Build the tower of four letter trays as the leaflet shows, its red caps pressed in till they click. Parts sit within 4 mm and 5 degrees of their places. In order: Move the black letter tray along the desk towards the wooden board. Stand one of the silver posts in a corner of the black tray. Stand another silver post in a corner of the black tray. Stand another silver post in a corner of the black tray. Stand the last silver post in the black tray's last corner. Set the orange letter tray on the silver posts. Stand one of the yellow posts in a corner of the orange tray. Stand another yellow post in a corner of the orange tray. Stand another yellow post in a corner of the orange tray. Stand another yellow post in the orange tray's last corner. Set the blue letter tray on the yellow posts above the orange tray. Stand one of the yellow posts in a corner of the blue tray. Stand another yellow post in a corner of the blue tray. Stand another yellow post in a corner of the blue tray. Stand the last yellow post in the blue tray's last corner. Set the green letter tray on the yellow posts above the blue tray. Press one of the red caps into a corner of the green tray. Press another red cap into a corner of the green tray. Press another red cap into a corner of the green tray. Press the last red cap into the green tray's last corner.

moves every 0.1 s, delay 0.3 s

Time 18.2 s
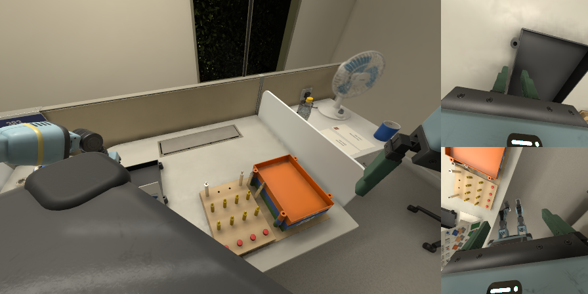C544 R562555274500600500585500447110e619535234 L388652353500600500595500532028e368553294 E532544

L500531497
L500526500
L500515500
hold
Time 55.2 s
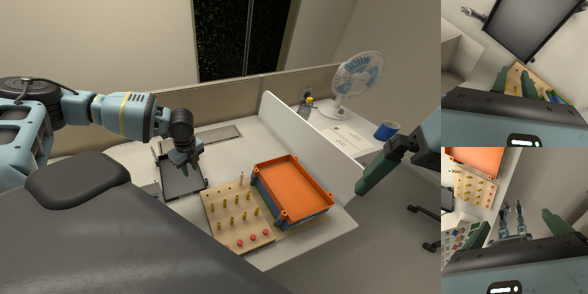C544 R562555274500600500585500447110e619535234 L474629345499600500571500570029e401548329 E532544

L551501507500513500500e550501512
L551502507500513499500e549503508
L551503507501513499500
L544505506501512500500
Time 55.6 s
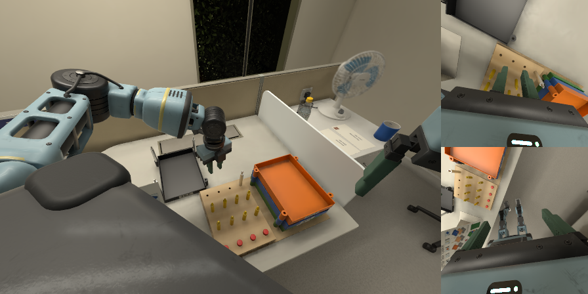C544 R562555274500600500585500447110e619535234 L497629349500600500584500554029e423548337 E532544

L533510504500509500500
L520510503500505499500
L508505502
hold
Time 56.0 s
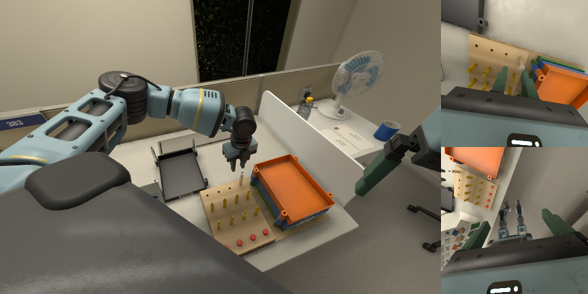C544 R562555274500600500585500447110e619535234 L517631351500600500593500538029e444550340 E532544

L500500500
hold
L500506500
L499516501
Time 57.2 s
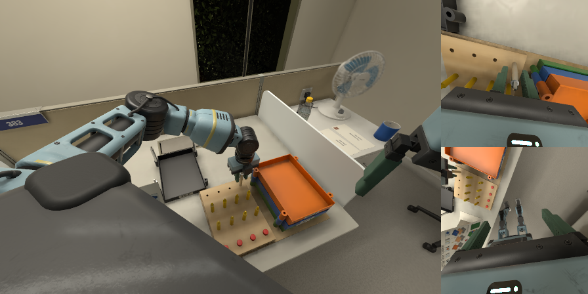C544 R562555274500600500585500447110e619535234 L521650352501600500594499535029e453561338 E532544

hold
L500500500500501500471
hold
hold
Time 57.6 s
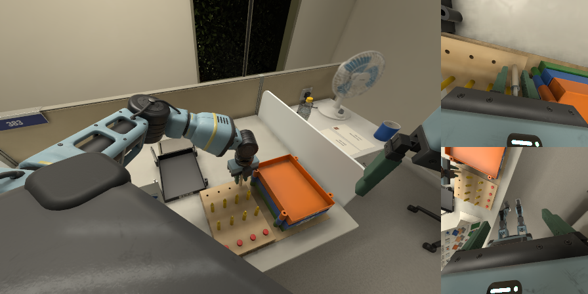C544 R562555274500600500585500447110e619535234 L521654352501600500594499535029e454563338 E532544

hold
L500498500
L500490500
L497480501
L485475502
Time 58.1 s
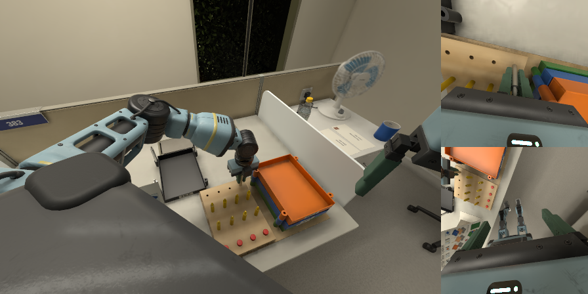C544 R562555274500600500585500447110e619535234 L521654352501600500594499535013e454563338 E532544

L471476503500499501500e470481504
L458483505e461484503
L451491506e455489500
L448498506e454494496
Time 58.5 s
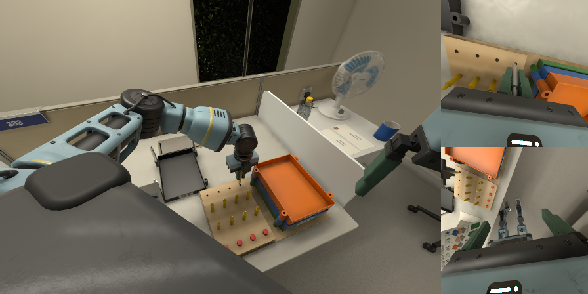C544 R562555274500600500585500447110e619535234 L518646353501600500594499535013e449559339 E532544

L450497507e456494493
L457499505
L467500503
L483499502500501501500
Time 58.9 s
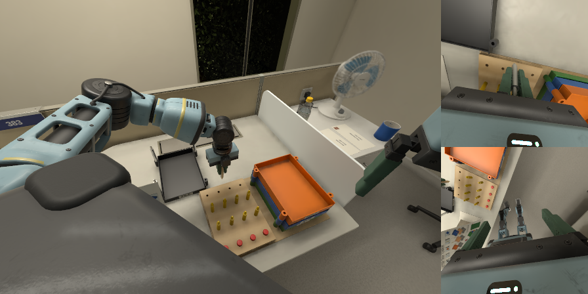C544 R562554273500600500585500447110e619535234 L498641355500600501594499535013e430553338 E532544

hold
hold
L500500500
hold
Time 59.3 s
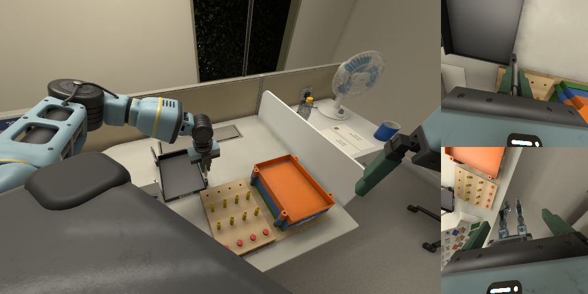C544 R562555274500600500585500447110e619535234 L484641357500600500594500535013e418553336 E532544

L499505501
L498515501499500500500
L498522501
L499522501
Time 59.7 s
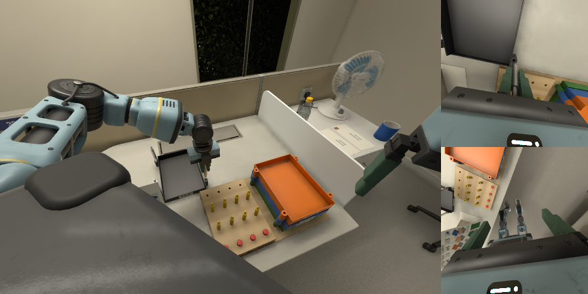C544 R562555274500600500585500447110e619535234 L484641357500600500594500535013e418553336 E532544

L500515500
L500507500
hold
hold
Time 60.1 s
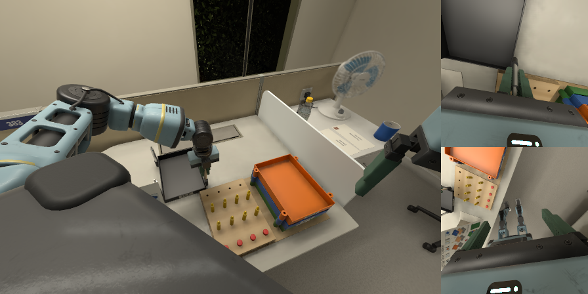C544 R562555274500600500585500447110e619535234 L483649357500600499594501535013e420556336 E532544

L500500500500500500513
hold
hold
hold
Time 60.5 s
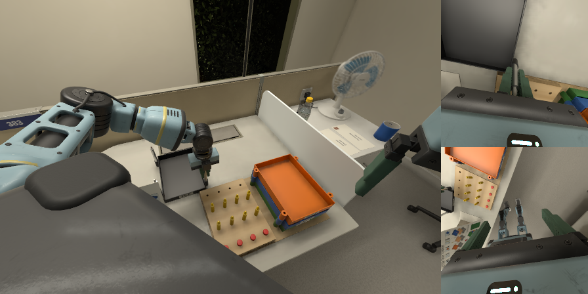C544 R562555274500600500585500447110e619535234 L483651357500600500594500535013e420557336 E532544

L500498500
L500488500
L500475500e494486500
L500461500e491480499
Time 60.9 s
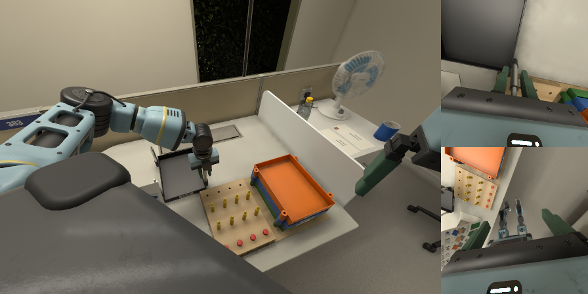C544 R562555274500600500585500447110e619535234 L483651357500600499594500535026e420557336 E532544

L502453499500499500503e490479498
L514456496
L526467493
L541484490
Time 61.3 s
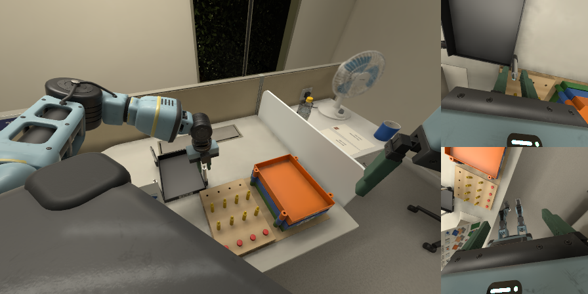C544 R562554273500600500585500447110e619535234 L483640357500600500594500535026e417552335 E532544

L549499488
L552506487e549502508
L552505487
L552505487
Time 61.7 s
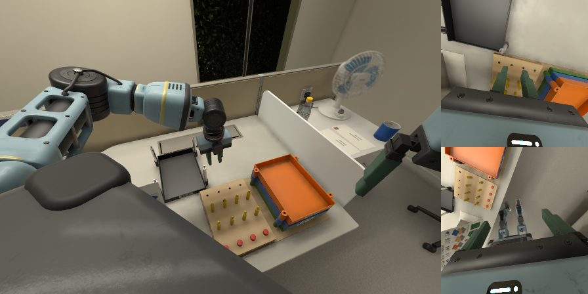C544 R562554273500600500585500447110e619535234 L494626354500600500594500535029e423547337 E532544

L552506486
L552505487e550506495
L550506488e548506492
L540509490e539508491
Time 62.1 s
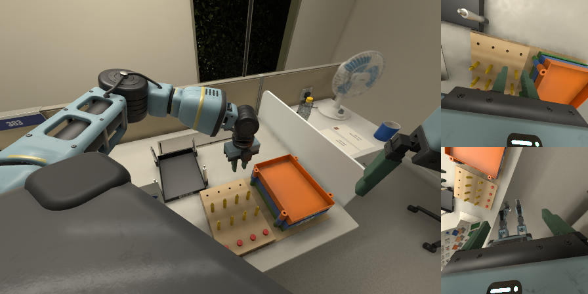C544 R562555274500600500585500447110e619535234 L519629348499600499594501535029e445549340 E532544

L528512492
L514508497
hold
hold
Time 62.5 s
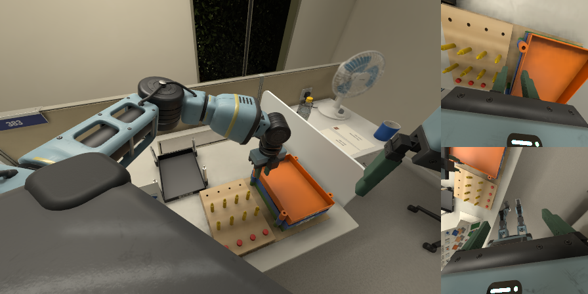C544 R562554273500600500585500447110e619535234 L539632343499600499594501535029e465552337 E532544

hold
L502513500501501499493
L504526501501501499489
L503529501
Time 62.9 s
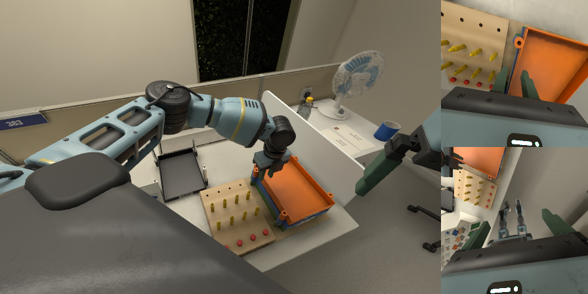C544 R562554273500600500585500447110e619535234 L541634343500600500594501535029e469554335 E532544

L501523501
L499514500
hold
hold
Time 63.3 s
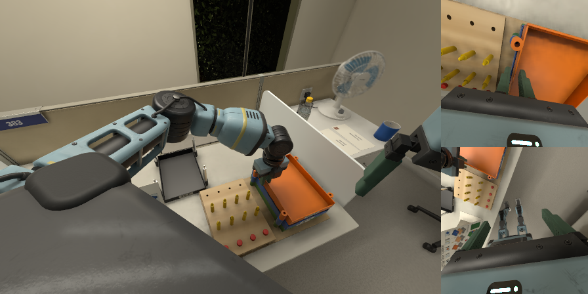C544 R562554273500600500585500447110e619535234 L542643343500600500594500535018e471559334 E532544

hold
L500500501500501500482
hold
L500500500500500500500
hold
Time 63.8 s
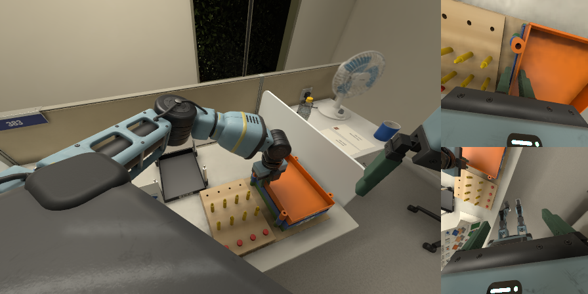C544 R562554273500600500585500447110e619535234 L542646343500600500594499534018e471561334 E532544

L501498500
L501488500
L498476500e494483504
L487471504e482478509
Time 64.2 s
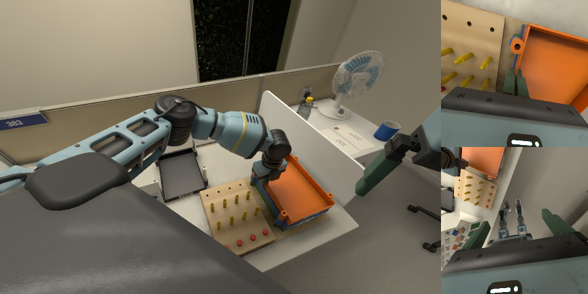C544 R562554273500600500585500447110e619535234 L542646343500600500594500534003e472561333 E532544

L473473508e469480511
L460480512e458485512
L454482515e452486509
L449487515e450490507
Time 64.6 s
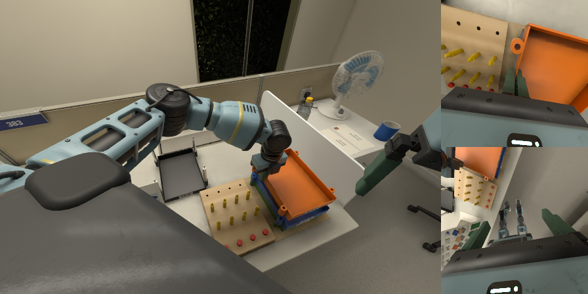C544 R562555273500600500585500447110e619535234 L538636344500600501594500534003e468555335 E532544

L451486515e451489503
L450488515e452492500
L451486516e452491497
L450487515e453493494
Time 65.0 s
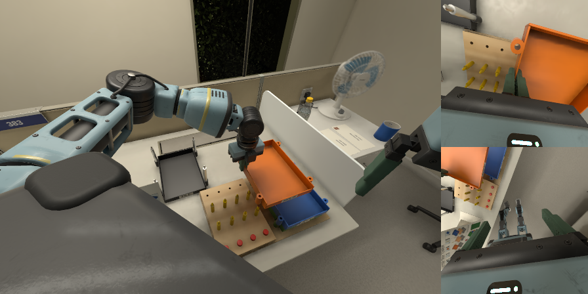C544 R562554274500600500585500447110e619535234 L521630350500600501594499534003e449549339 E532544

L450487515e455494491
L450490515e458496489
L449497514
L449499515
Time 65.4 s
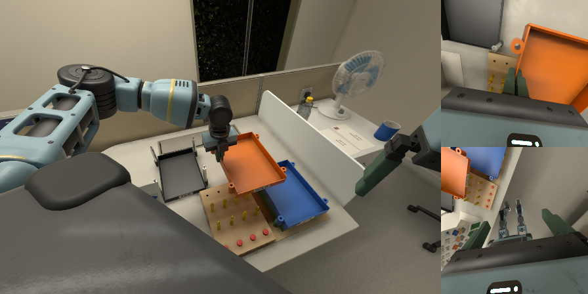C544 R562554273500600500585500447110e619535234 L496623357500600501594499534003e427546338 E532544

L449498516500499500500
L449499515
L449500515499500500500
L449499515e472500482
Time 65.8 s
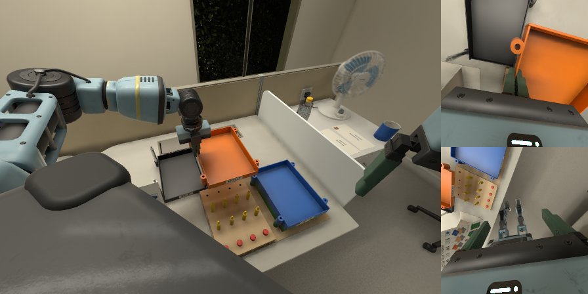C544 R562554273500600500585500447110e619535234 L473622363500600501594499534003e409545332 E532544

L449499515e476499483
L449499515
L453502514
L469513509
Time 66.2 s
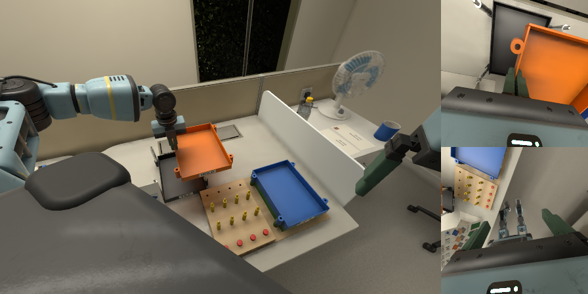C544 R562554273500600500585500447110e619535234 L451622370500600500594500534003e395546325 E532544

L487521504
L497516501
hold
hold
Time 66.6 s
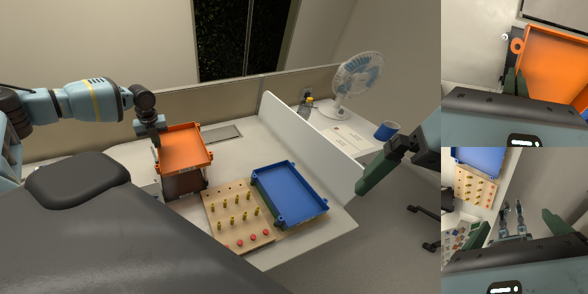C544 R562555274500600500585500447110e619535234 L435624375500600500594500534003e388548319 E532544

L500499500
L499500499
L493501497
L487502494501499498500
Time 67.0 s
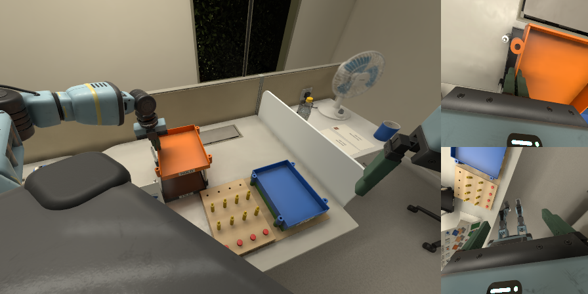C544 R562555274500600500585500447110e619535234 L434629375500600500594500534003e388549319 E532544

L487504494
L491507495
L496509498
L499510500
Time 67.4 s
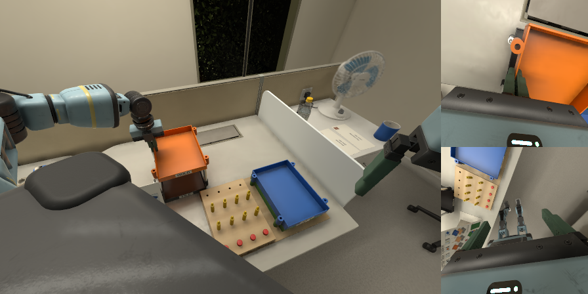C544 R562555274500600500585500447110e619535234 L430630374501600501594499535003e386549317 E532544

L501511500
L501512500
L500507500
hold
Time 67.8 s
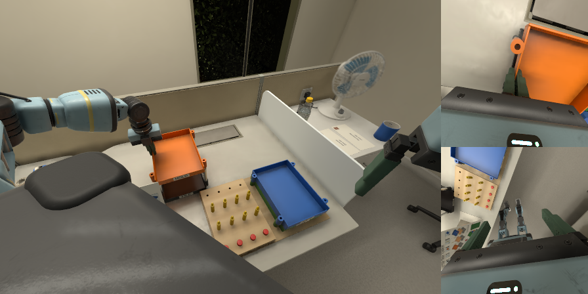C544 R562555274500600500585500447110e619535234 L428634373501600501594499535003e384550316 E532544

L500501500
hold
L500502500500500500513
hold
hold
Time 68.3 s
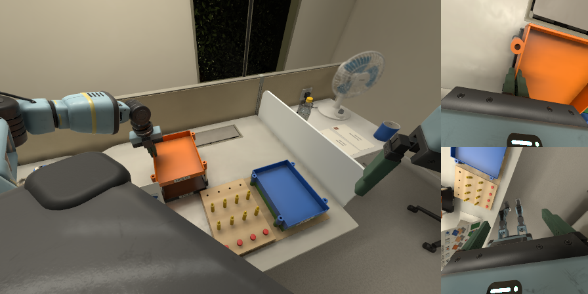C544 R562555274500600500585500447110e619535234 L428636373501600501594499535003e385551317 E532544

hold
L500497499500500500505
L500486499
L500473500500500500509
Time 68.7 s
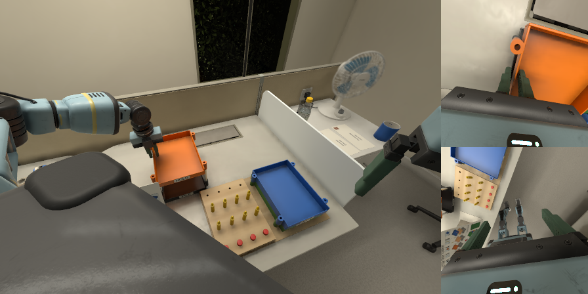C544 R562555274500600500585500447110e619535234 L428637373500600501594499535016e386551317 E532544

L503462499
L509459497
L527473491
L544491485e513494513
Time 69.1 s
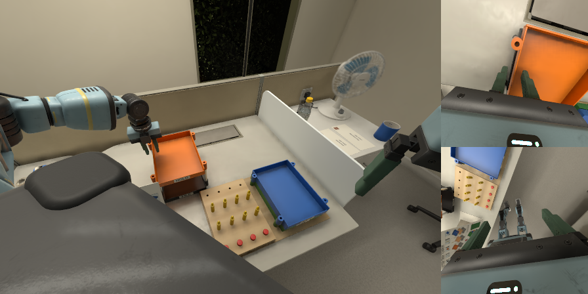C544 R562555274500600500585500447110e619535234 L428631373500600501594499535030e384550315 E532544

L552499482500500500500e519494518
L553499480e522495519
L550500474
L546500469
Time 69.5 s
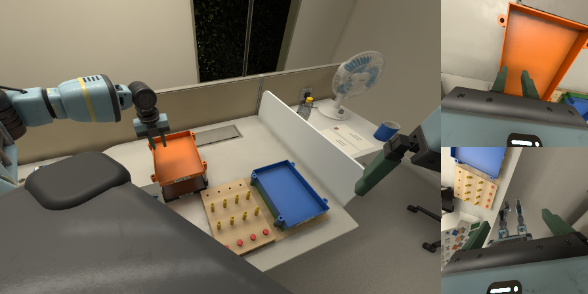C544 R562555274500600500585500447110e619535234 L442619368500600501594499535030e385547317 E532544

L544501465
L543501464e523496515
L542502463e526495516
L539505463
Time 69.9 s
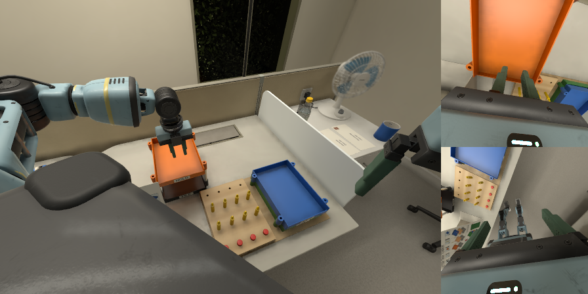C544 R562555274500600500585500447110e619535234 L464619356500600501594499535030e394546324 E532544

L532518463
L526529464
L523536464
L522537466
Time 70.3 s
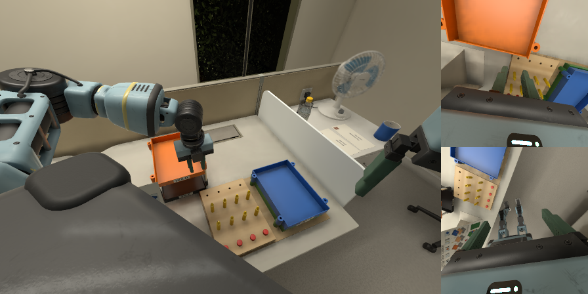C544 R562555273500600500585500447110e619535234 L479620341500600501594500535030e406545331 E532544

L515534477e525515507
L507529489
L502518497
hold
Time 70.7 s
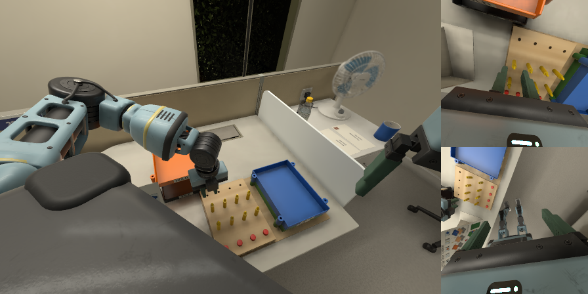C544 R562554273500600500585500447110e619535234 L491636324500600500594500535030e419552336 E532544

hold
hold
hold
Le504491502
Le509482503
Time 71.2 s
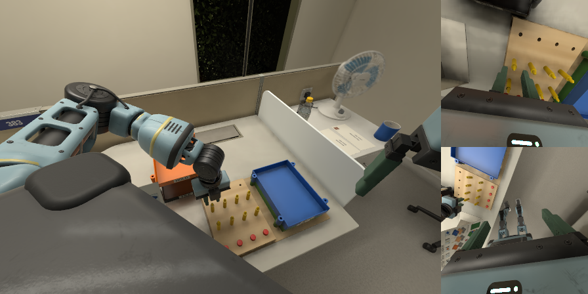C544 R562554273500600500585500447110e619535234 L492642323500600500594500535030e423555337 E532544

Le512479503
Le513478503
Le514479502
Le516479501
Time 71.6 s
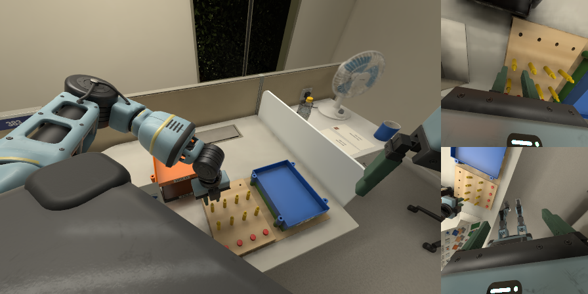C544 R562554274500600500585500447110e619535234 L492642323500600500594499535030e425552338 E532544

Le513481501
hold
hold
hold
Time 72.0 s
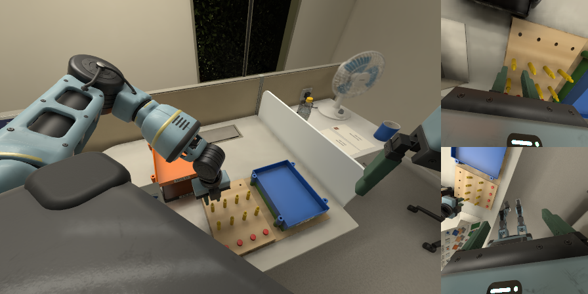C544 R562555274500600500585500447110e619535234 L492643323500600500594500535030e431542339 E532544

L500500500
hold
L500505500
L500518499e498521501
L500529498e495536500
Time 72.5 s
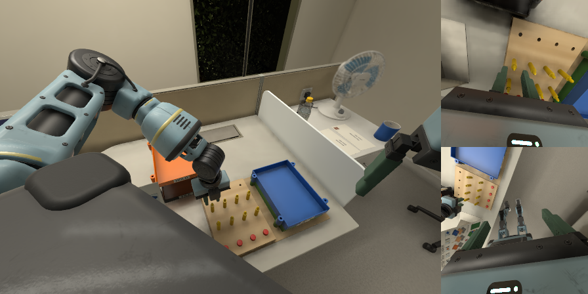C544 R562554273500600500585500447110e619535234 L492642323500600500594500535030e433540339 E532544

L499533499e494539499
L500528500e495533498
L500518500e495522498
L501506501e496510498
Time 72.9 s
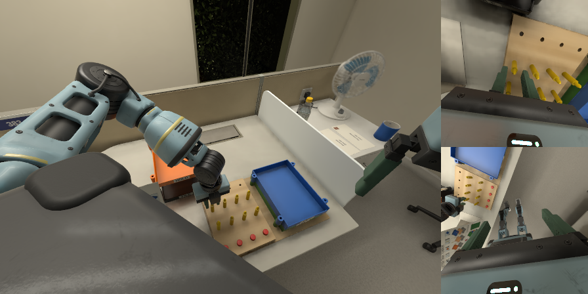C544 R562555274500600500585500447110e619535234 L492649322500600500594500535030e432548339 E532544

hold
hold
L500500499500500500470
hold
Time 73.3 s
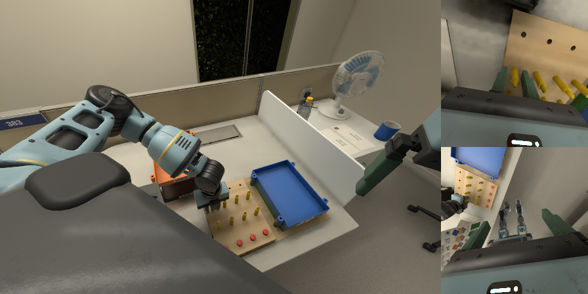C544 R562554273500600500585500447110e619535234 L492657322500600500594500535030e430558338 E532544

L500500500
hold
hold
L499492500
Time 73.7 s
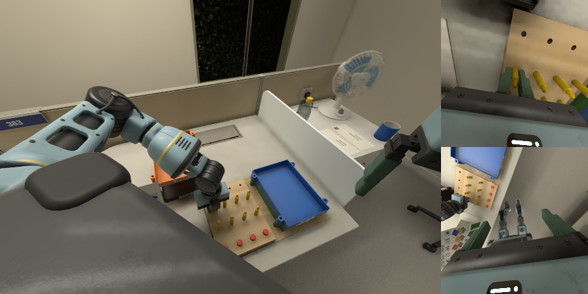C544 R562555273500600500585500447110e619535234 L492658322500600500594500535015e430559338 E532544

L499482501
L495470505
L489462509
L482459514
